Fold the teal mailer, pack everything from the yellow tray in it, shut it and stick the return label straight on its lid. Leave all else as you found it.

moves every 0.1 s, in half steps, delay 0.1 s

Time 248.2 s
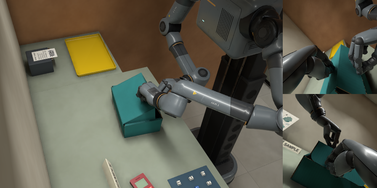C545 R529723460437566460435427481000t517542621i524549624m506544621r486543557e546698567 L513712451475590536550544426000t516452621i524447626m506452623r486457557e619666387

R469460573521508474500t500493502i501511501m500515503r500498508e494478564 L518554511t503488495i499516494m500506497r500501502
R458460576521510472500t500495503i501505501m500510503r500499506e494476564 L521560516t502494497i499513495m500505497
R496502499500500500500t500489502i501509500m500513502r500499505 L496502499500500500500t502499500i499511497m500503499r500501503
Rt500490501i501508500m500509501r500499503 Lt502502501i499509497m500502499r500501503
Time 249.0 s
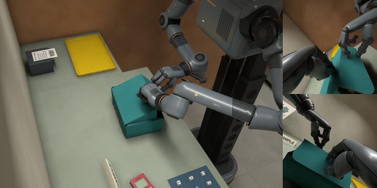C545 R527717471444577470426437477016t517530623i525564625m506562624r487540567e545695577 L514713451473589537550546427000t516455622i524447626m506450623r487459562e620665387

R500498500t500497500i500502500m500506501 L498498500t501493498
R502490499497496503500m500506501 L495494497499500498500t502493497m500504498
R507482498492494506500t500503500i500496500m500498501 L493488496499498498500t502492497i499509497r500500499
R508480500492494506500 L490486498499498498500t502492497
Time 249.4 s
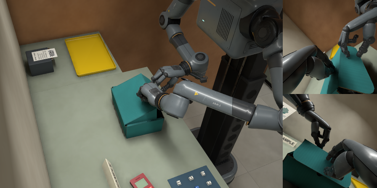C545 R527716471443576468427436477022t517528623i525566625m506567624r487540567e545694577 L514712451473589536550545426000t516454622i524447625m506451624r487459563e620665387

R510480501492494506500i499495500e486490505 L490486498499498496500t502490496i499510496m500505497
R510478501492494506500t500504501i499494500m500494500 L490486498497500495500t502489495
R508480500492494506500i499495500m500494500 L490488498t502488495i499511495
R504490499t500503501i499494500m500494500 Lt502487495m500506497r500500499
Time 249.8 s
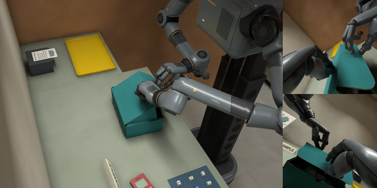C545 R529711470441571461431431478012t517533623i525560625m506562625r487540567e543693578 L512709450476591535552542426000t516454622i524447625m506451623r487459562e618663386

Rt500506500i499494500m500494500 L500498500t503487494i499512495
Rt500507500i500495500m500494500 Lt503486494m500507496
Rt500506499i500497499m500497499 Lt503485493i499513495
R496504499500500498500t502514495i499493497m500495497r500500499 Lt502490496m500505497
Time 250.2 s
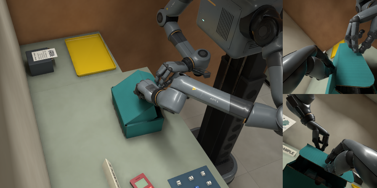C545 R530710470441570459432430478000t517537625i524553625m506554625r487540567e542692579 L511708450476591534552542426000t517453621i524447625m506451623r487459561e617663386

R488514497501500496500t504527486i499487493m500489492r500500497 Lt501495499i499511497m500502499
R481524495501500494500t506539476i498481490m500484489 L500502500500498498500t501500500i499509498m500501500r500500501
R473526493r500500497 L502504499t501499500m500501500r500500502
R471524491t507535479m500489494r500500497 Lt501500500i500505498m500501500
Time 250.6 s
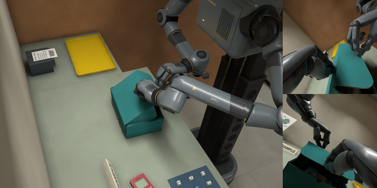C545 R528713470443572460430432478000t516542622i524550623m506548621r487540564e542692579 L511707450475591534553542426000t516454622i524447626m506450624r487459561e617663386

R469518490499500504500m500489494r500500497 Lr500500502
R473518491498500508500t507533480i499483491r500500497 L508510502
R488522497498500510500t507534480i498481491m500488493r500500497 L512514503i500503499r500500501
R502520500498500510500 L516522504r500500501
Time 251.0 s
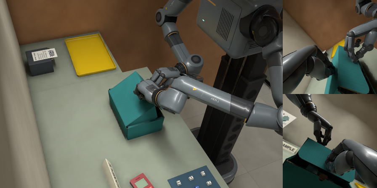C545 R523717468442570459432430478000t515544622i524550623m506548621r487540561e540692578 L511708450476591534553542427000t516456623i524448625m506451624r487459563e617663386

R508516502498500508500m500488493r500501498 L517522504t501497499i500503498
R508512502t507535479i498481490m500487493r500501498 L515522506m500501499
R506510501 L515526506t502496499i500504498
R506508501r500501499 L515532506t502495499i500505498m500504498r500500499
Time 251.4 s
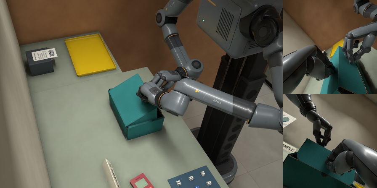C545 R524721468438566458436426479000t516544622i524550624m506548621r487541558e541692577 L514711450475591534553542427000t515455622i524448625m506450624r487459564e620663386

Rm500487492r500501499 L513530507t503494498i499507497m500506497
Rr500501499 Lm500506497
Rr500501499 Lt503497499i499507497r500500499
Lt503495499i499508497
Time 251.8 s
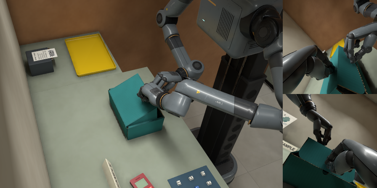C545 R524722468438566458436427479000t516544622i524550624m506547621r486542556e541693577 L514712450474590534553543427000t515452621i524447626m506448625r487459563e621663387

R500500500 L508528508t503493497i499509496m500507496r500500499
R500502498500498500500 L501522504499496496500
R500502498500496500500 L489520501499492496500t503494498i499508497m500507497
R500502498500494500500 L476522496499492496500t504488495i499511495m500509495r500500499
R499502496 L465526491t504486494i499512494m500510495
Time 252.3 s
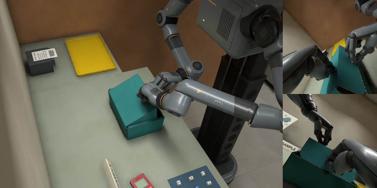C545 R525722468439566457436426478000t516544622i524550624m506547621r486543556e541693577 L514712450473590533555543429000t515453621i524447625m506449624r487459562e621664387

R500502494500496500500 L455532489500498498500t503488496i499510496m500508496
R501502494500496500500 L449538489t504483492i499513493m500510494r500499499
R503502497500496500500 L447540491t504480490i499516492m500512493r500499498
R501502496500496500500 L455536491t504479489i498519492
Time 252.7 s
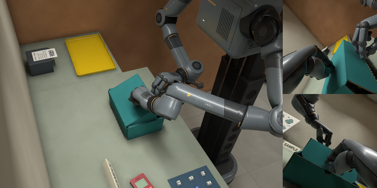C545 R526722467440566455437426476000t516544622i524550624m506547621r486543556e540692577 L505716448473590534557543430000t516452621i524446626m506450624r487459561e613668389

R493500496e486496497 L475526494t503484492i498519493m500510494
R487500495 Lt503489496i499516495m500508496
R487500495 Lt502494498i499513496m500505498r500500501
R485500494 L500514500t502499500i499510497m500503499
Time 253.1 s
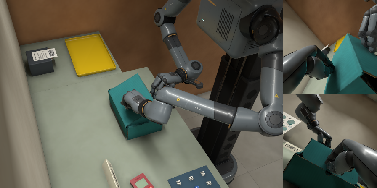C545 R525722466441566454437426475000t515544622i524549624m506547621r486543556e538692577 L498719447473590534557543430000t516452621i524446626m506450624r487458560e608671391

R481500493 Lt502500500i499509497r500501502
R485502492 Lt501503501i500504498m500501499r500501503
R493502496 L502508500t501501500m500502499r500501503
R498500500 L506508501t501499500i500506498
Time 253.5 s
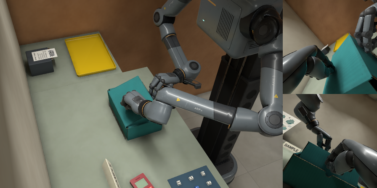C545 R523722465441566454437426475000t515544622i524549624m506547621r486543556e538691576 L498720447473591533557542430000t516453622i524446626m506449625r487459562e608671391

R500502502 L508510502t502496499i499508497m500505498
R500502502 L507510504t502495499i499509497m500506497r500500499
R502502500 L507510504t502496499m500505497
L505508503t502497499i499508497
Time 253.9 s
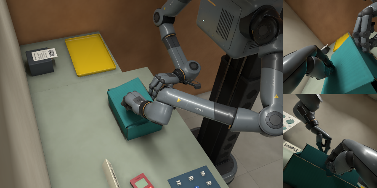C545 R523722465441566454437426475000t515544622i524549624m506547621r486543556e538691576 L499721447473591533557542430000t516453622i524446626m506449625r487459564e609671391

L505508503i499508497
Lt502496498m500506497e499494496
Lt502493497i499510496m500507497
Lt503491496i499511495m500508496
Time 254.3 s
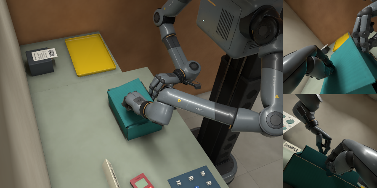C545 R523723465441566454437426475000t515544622i524549624m506547621r486543556e538691576 L500722447473591533557542430000t516452621i524446626m506449625r487459563e609671391

Lt503489495i499512495m500509495r500499499
Lt503488495i499513495
R503500503 Lt503487494m500509495r500499498
R512494511 Lt503486494i499514495m500510495
R517484521500502498500t507534480 L505502503t504485493i499514494m500510494
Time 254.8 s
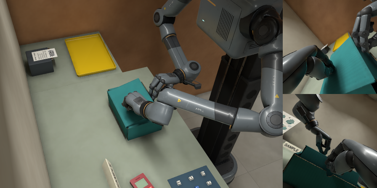C545 R523723465441566454437426475000t515544622i524549624m506547621r486543556e538691576 L500722447474591533557542430000t516452621i524446625m506449624r487458562e609671390

R507474537509506490500t505526487i499487494m500493496r500499503 L524494510500498500500t504484493i499515494
R492468549517512482500t503509497i500498498m500501500r500497506 L545488520t503486493i499514494
R482466555520516476500t501491501i501510500m500513503r500499507e505484536 L554486524500498500500t504483492i499515494m500511494r500500499
R476466554523518475500t501495501i500505500m500507503r500500507e503484530 L554490522
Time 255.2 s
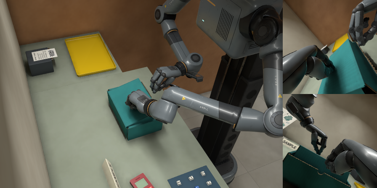C545 R524718473444573461431433473000t516543622i524550624m506548622r487542559e540689583 L505721449473591533558542430000t516452621i524446625m506450624r487458561e613669389

R468468554523518475500t501490502i501509501m500511503r500500506e503484528 L549496519t504482491i499516493m500511493
R461468556523514475500t500494501i500504501m500504501e498480531 L539504516
R447470561523502475500t500491500i501508500m500509500e481454549 L526514513t504482491
R437472560520490476500t500498500i500501500m500502500e467426566 L516516508t504479489i499517492m500512492
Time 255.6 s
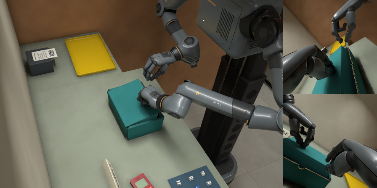C545 R518711486457588481416453473008t517535624i525559625m506559625r487541567e540685590 L515719453473591533559542431000t516452621i524447625m506450624r487458560e621666388

R447480546513486483500t500494500i501506500m500506500 L509514506t505478488i499518492m500513492r500500499
R462488529507488489500t500494500i501506500m500505500e513460547 L503510503t505477488m500514492
R471490517504488491500e587522530 L502508500t505476486i498519491m500514491
R473490516502486492500e662576502 L504508501t505475486
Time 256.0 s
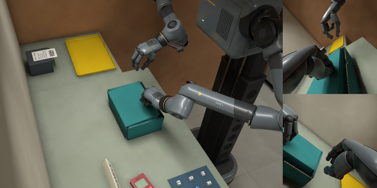C545 R507707496471595488414468461020t517529624i525565625m506565625r487541567e537672602 L517722454473591533559542431000t516451621i524447625m506450624r487458559e623667389

R467490525503488495500t500497500i500502500m500502500e696598459 L504508501t505476487r500499499
R461494533505492495500m500502500e693594409 L502506500t506474486i498520491m500515491
R458498535505492495500i500501500e670578368 L500508498t505479489i499517492m500513493r500499498
R459500533503490497500e614552368 L500510498i499518492m500513492r500500499
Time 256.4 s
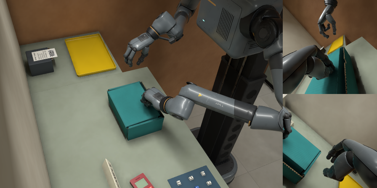C545 R500705501478597488416475452028t517525623i526569624m506569625r487541567e573690595 L518723455473591533558542431000t516451621i524447625m506450624r487458558e623667389

R459500531503490497500t500499500i500501500m500501500e543530412 Lt504485493i499515494m500510495
R446500542500492502500e495512472 L499476498500498500500t503490496i499512496m500508496
R426500555496496509500i500501500m500501500e478500513 L498442493500496500500t503489495i499512495
R417502566492502516500 L493440471501490502500t503489495m500507496r500500501
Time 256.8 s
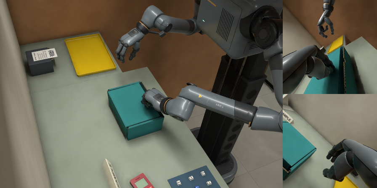C545 R490705509481597487420477445030t517524623i526570625m506570625r487541567e586697577 L518722454473591533559542431000t516452621i524446626m506450624r486457557e624667389

R415504567488508524500t500499500i500501500 L488462443504480507500
R416506561485510527500 L486476426508474508500t504481490i499516493m500511493r500501502
R419506558485510527500 L486480424508474508500t505476486i498520491m500514491r500501501
R419508560487510528500 L488488449505484505500t505474486
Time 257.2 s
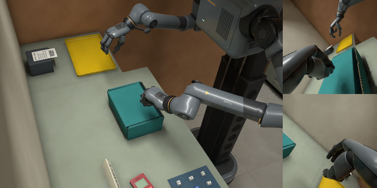C545 R471706523466592480423461450031t517523623i526571625m506571625r487541567e583696582 L515712443465588531566547441000t516452621i524446625m506450624r487458558e629660386

R416510563487510528500t500499500m500501500 L494496482501494502500t506473484i498522490m500515490r500499499
R415510565485508527500 Li498521490
R417508566485508527500i500501500 Lt505477487i498519491m500513492
R418508564485510527500 L500500500t505476487
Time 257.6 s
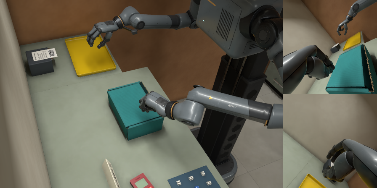C545 R452706536447581473430441460032t516522623i526571625m506571625r487541567e578695586 L514711437461587531569550447000t516451621i524447625m506451624r487458558e632658386

R416510561485510527500 Li498519491m500514492
R413516558485508525500 Lt505476486
R410524553488508524500 Lt505477487m500513492
R410542529492506516500 Lt505479488i499518492m500512492
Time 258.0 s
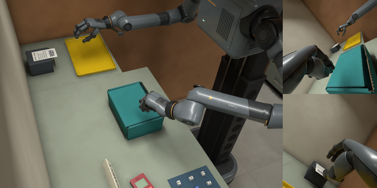C545 R433708549431566469441425472033t516522623i526572625m506572625r487541567e566691593 L514711437461587531569550447000t516451621i524447625m506451624r486457558e632658386

R418560498496504509500 Lt505478488
R446546486 Lt505477487i498519491m500513492
R480520489 Lt505474485i498520490m500514491
R501504494
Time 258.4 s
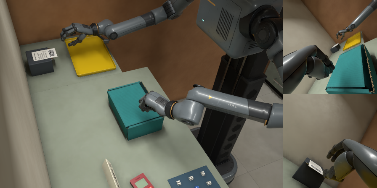C545 R416717552425558468447418478033t516522623i526572625m506572625r487541567e548687592 L514711437461587530569550447000t516451621i524447625m506451624r486457558e632658386

hold
Lt506473484i498521490m500515490
Lt506472483
R499504498 Lr500500499
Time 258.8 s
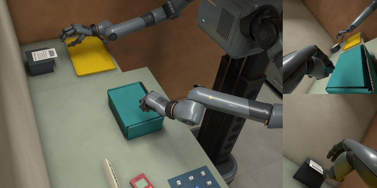C545 R416717552425558469447419477033t516522623i526572625m506572625r487541567e548688592 L514711437461587531569550447000t516451621i524447625m506451624r486457558e632658386

R499504496 L499500498t506473484
hold
L500500500i498521490
Lt506474485m500514491
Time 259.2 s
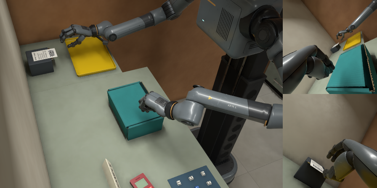C545 R416718551425558469446419477033t516522623i526572625m506572625r487541567e548688591 L514711437461587531569550447000t516451621i524447625m506451624r486457557e631658386

hold
hold
hold
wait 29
R481528493
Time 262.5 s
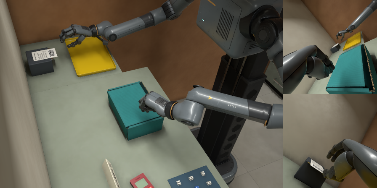C545 R416718551425558469446419477033t516522623i526572625m506572625r487541567e548688591 L514711437461587531569550447000t516451621i524447625m506451624r486457557e631659386

R463552484
R453546482
R455528482500498500500
R459512481 L500500500
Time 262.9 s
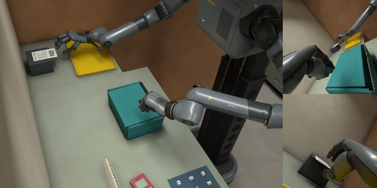C545 R408726548425558468447419477033t516522623i526572625m506572625r487541567e539687587 L514711437461587531569550447000t516451621i524447625m506451624r486457557e631659386

R467504485
R482500491
R495500497
hold
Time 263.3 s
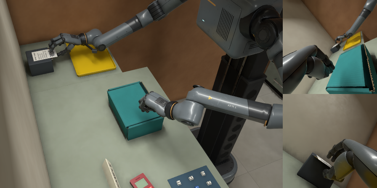C545 R402727545425558468447419477033t516522623i526572625m506572625r487541567e530684582 L514711437461587531569550447000t516451621i524447625m506451624r486457557e631659386

Rt500502500i500498500m500497500
Rt500505500i500495500m500495500
Rm500495500
Rt500504500i500495500m500495500
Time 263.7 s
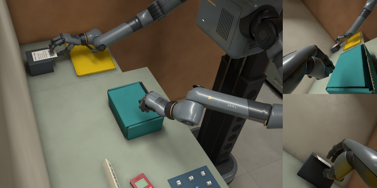C545 R402727545425558468447419477028t516525623i526569625m506568625r487541567e530684581 L514711437461587531569550447000t516451621i524447625m506451624r486457557e631659386

Rt500504500i500495500m500495500
Ri500495500m500495500
R500498500t500503500i500495500m500495500
Rt500504500i500495500m500495500
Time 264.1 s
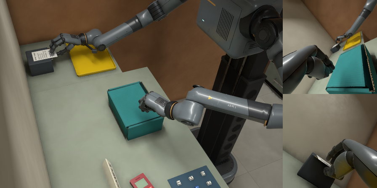C545 R402727545425558468447419477017t517529623i525563625m506562625r487541567e530684581 L514711437461587531569550447000t516451621i524447625m506451624r486457557e631659386

Rt500504500i500495500m500495500
Rt500504500i500495500m500495500
Rt500504500i500495500m500495500
Rt500504500i500495500m500494500
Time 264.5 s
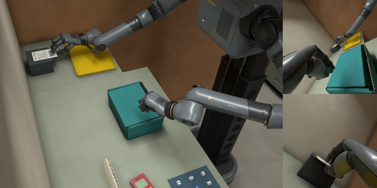C545 R402727545425558468447419477007t517533623i524557625m506557625r487541567e530684581 L514711437461587531569550447000t516451621i524447625m506451624r486457557e631659386

R500500500t500504500i499495500
Rt500504500m500499500
Rt501508497i500496498m500496497r500500499
Rt503523490i499489495m500488493r500500497
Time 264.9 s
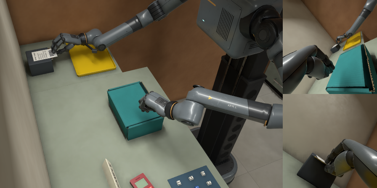C545 R402727545425558468447419477002t516535624i524553625m506554625r487541567e530684581 L514711437461587531569550447000t516451621i524447625m506451624r486457557e631659386

Rt505535481i499482490m500481488
Rt506536479i498481490m500479487r500500497
Rt506534481i498480490r500500497
Rm500479487r500500497
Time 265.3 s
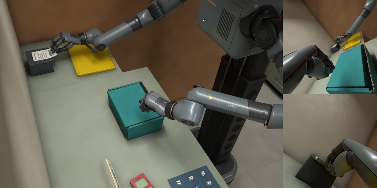C545 R402726545425557468448418477000t516541622i524552624m506553625r487541564e530684581 L514711437461587531569550447000t516451621i524447625m506451624r486457557e631659386

Rr500500497
Rr500500497
hold
Rr500501497
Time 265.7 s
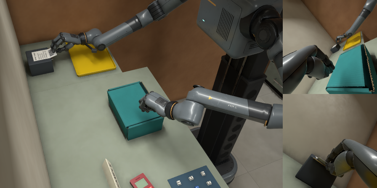C545 R402726545425557467448418477000t516541622i524552624m506553625r487541560e530684581 L514711437461587531569550447000t516451621i524447625m506451624r486457557e631659386

hold
R502510500
Rr500501499
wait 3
Re498494508
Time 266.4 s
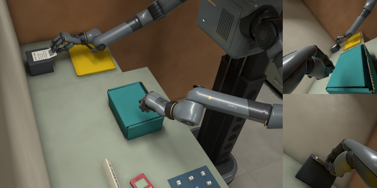C545 R402726545425557467448418477000t516541622i524552624m506553625r486542557e530684581 L514711437461587531569550447000t516451621i524447625m506451624r486457557e631659386

Re494486517
Re491480520
R502510500e489478520
Re485476519
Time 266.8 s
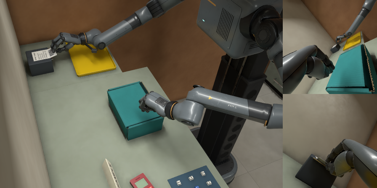C545 R402726545424557467448418477000t516541622i524552624m506553624r486542557e528681584 L514711437461587531569550447000t516451621i524447625m506451624r486457557e631659386

R504506501e489476520
R505492503e502484523
R513474505e521492532
R524450510e538494545
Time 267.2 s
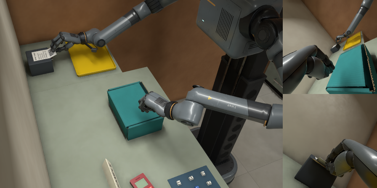C545 R402725545425557468447418477000t516541622i524552624m506552624r486542557e526677588 L513711437461587531569550447000t516451621i524447625m506451624r486457557e631659386

R531428514t506531483i498480489r500501499e549496550
R531418514e556502541
R531424510e556510531
R536442495e543494534
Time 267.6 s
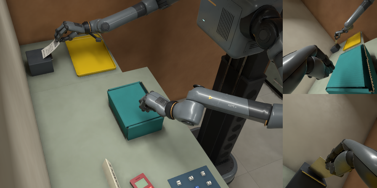C545 R409709548425558468447419477000t517541621i524552624m506551624r486543556e536677597 L514711437461587531568550447000t516451621i524447625m506451624r486457557e631659386

R545458478e521464547
R551466470
R565482457
R577494441
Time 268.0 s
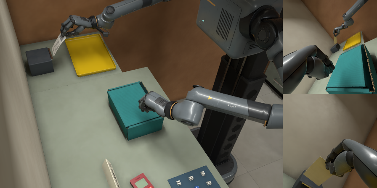C545 R419700543425558468447418477000t517541621i524552624m506551624r486543556e542671607 L514711437461587531569550447000t516451621i524447625m506451624r486457557e631659386

R583500434 L500500498
R585500435
R587498435e523502508 L500500500
R587496435
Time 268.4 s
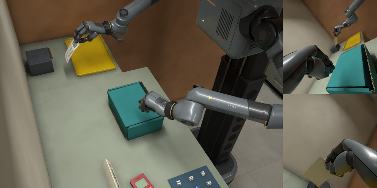C545 R437700529425558468447419477000t517541621i524552624m506551624r486543556e545665612 L514711437461587531569550447000t516451621i524447625m506451624r486457557e631659386

R587494435
R585492435
R585492433
R586490429
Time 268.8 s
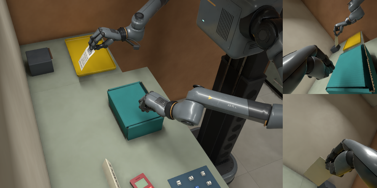C545 R456699515425558468447419477000t517541621i524552624m506551624r486543556e550667612 L514711437461587531569550447000t516451621i524447625m506451624r486457557e631659386

R588490432
R587492433e525544473
R584494431
R579496425
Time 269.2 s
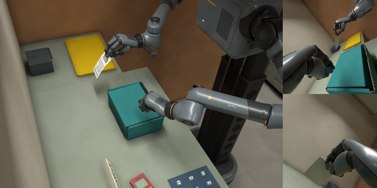C545 R476697500425558468447419477000t517541621i524552624m506551624r486543556e554675608 L514711437461587531569550447000t516451621i524447625m506451624r486457557e631659386

R570502419i498479489
R563510415
R558514412
R556516409
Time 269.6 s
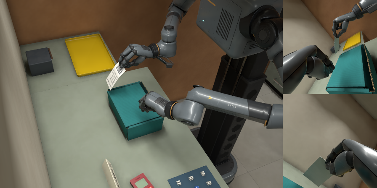C545 R491698483425558468447419477000t517541621i524552624m506551624r486543556e558687596 L514711437461587531569550447000t516451621i524447625m506451624r486457557e631659386

R557516407
R553514414
R532508448
R510504484
